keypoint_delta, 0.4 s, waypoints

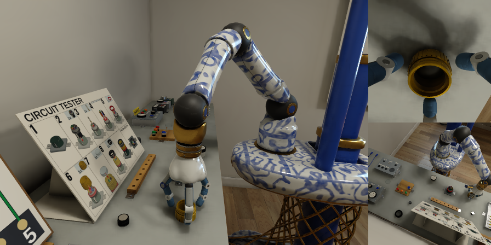R 15 361 452, -1 100 -1, 90 1 -44, 67, tips 0 -41 146, 36 21 146, -36 21 146. Base. Camera 390, 1 29 96, 100 -3 0

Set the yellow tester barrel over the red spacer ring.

R500510500496499501504499497t500500500i500500500m500500500
